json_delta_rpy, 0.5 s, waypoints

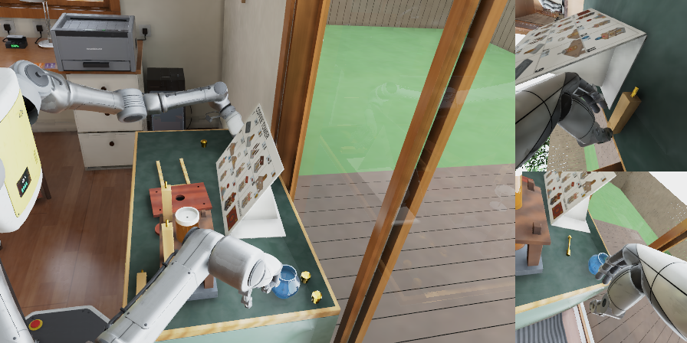R 623 -297 153, 0 0 -100, 70 71 0, 40, tips 14 22 134, 25 78 136, 7 78 135, -11 44 71. L 775 485 53, 67 0 -74, 0 100 0, 37, tips 14 -24 134, 26 -77 135, 7 -78 135, -11 -44 71. Base. Camera 452 -827 866, 22 79 -57, 97 -21 9

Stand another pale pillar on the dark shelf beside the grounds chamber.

{"right": {"position": {"x": 0.4, "y": 0.0, "z": -0.3}, "grip": 0.39, "thumb": {"thumb_x": 0.1, "thumb_y": 0.0, "thumb_z": 0.0}, "index": {"index_x": 0.0, "index_y": 0.1, "index_z": -0.7}, "middle": {"middle_x": 0.0, "middle_y": 0.2, "middle_z": 0.1}, "ring": {"ring_x": -0.5, "ring_y": 0.0, "ring_z": -0.6}}, "left": {"position": {"x": 1.6, "y": 0.2, "z": -31.9}, "rotation": {"roll": 0.0, "pitch": 0.0, "yaw": 0.4}, "grip": 0.34, "thumb": {"thumb_x": -0.4, "thumb_y": -0.7, "thumb_z": -0.3}, "index": {"index_x": -0.1, "index_y": 1.1, "index_z": -0.1}, "middle": {"middle_x": 0.0, "middle_y": 1.4, "middle_z": 0.0}, "ring": {"ring_x": 0.0, "ring_y": 0.0, "ring_z": 0.6}}}
